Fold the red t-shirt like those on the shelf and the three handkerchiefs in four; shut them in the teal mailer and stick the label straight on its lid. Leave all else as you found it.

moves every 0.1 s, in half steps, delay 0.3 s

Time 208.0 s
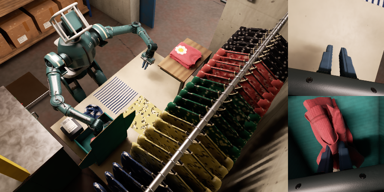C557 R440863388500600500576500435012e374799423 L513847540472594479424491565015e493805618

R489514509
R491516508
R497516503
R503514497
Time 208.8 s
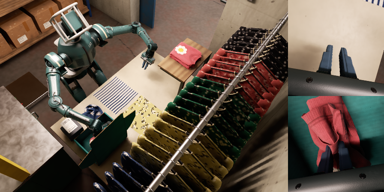C557 R437869390500600500576500435012e371802422 L513847540472594479424491565015e493805618

R509510495
R505510496
R503508497
hold
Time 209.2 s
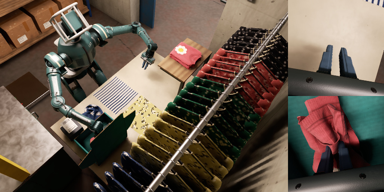C557 R439871388500600500576500435012e375804424 L513847540472594479424491565015e493805618

hold
hold
hold
R500506500
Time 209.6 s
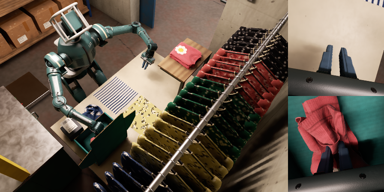C557 R440872388500600500576500435012e376804424 L512847540472594479424491565015e493805618

R500508500
R500508500500502500500
hold
hold
hold
R500508500
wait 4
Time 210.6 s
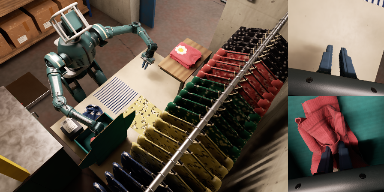C557 R440872388500600500576500435012e376804424 L512847541472594479424491565015e493805618

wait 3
R500508500
hold
hold
R500508500500500500510
R500508500500500500507
hold
hold
R498506501500500500507
hold
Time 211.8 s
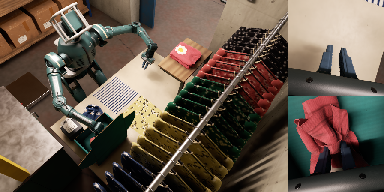C557 R440872388500600500576500435019e376804424 L513847540472594479424491565015e493805618

hold
hold
R499506498500500500507
hold
R498506501
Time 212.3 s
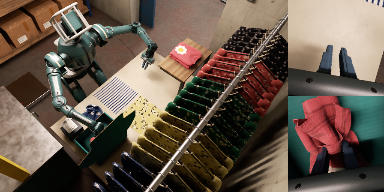C557 R440872388500600500576500435026e375804424 L513847540472594479424491565015e493805618

R498506501
R498506501501500502507
R498506501
hold
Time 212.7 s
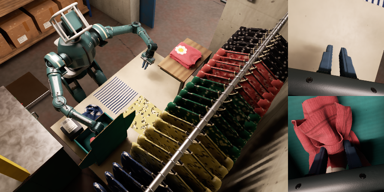C557 R440873388501600500576500435033e375804424 L513847540472594479424491565015e493805618

R498506501
R498506501498500501508
hold
R499506498500500500500
hold
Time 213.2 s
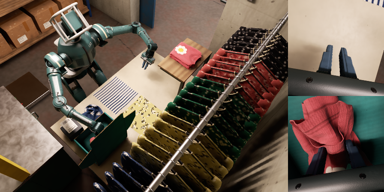C557 R440873388500600500576500435044e376805424 L513847540472594479424491565015e493805618

R498506501500500500507
hold
R498506501500500500507
hold
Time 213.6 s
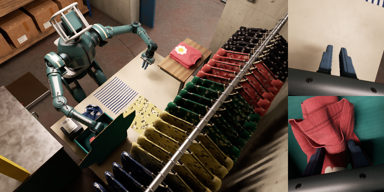C557 R440873388500600500576500435051e376805424 L513847540472594479424491565015e493805618

hold
R500504500
R500506500501500502508
hold
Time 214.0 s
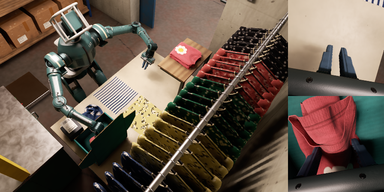C557 R440873388500600500576500435061e375805424 L513847540472594479424491565015e493805618

hold
hold
R499504498500500500507
R499506498
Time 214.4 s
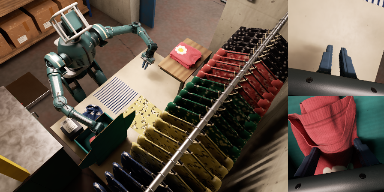C557 R440874388500600500576500435069e376805424 L513847540472594479424491565015e493805618

R497504500500500500507
R498504501
hold
R500504500
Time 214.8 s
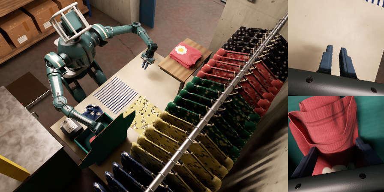C557 R440874388500600500576500435083e376805424 L513847540472594479424491565015e493805618

R499506498500500500507
hold
hold
hold
hold
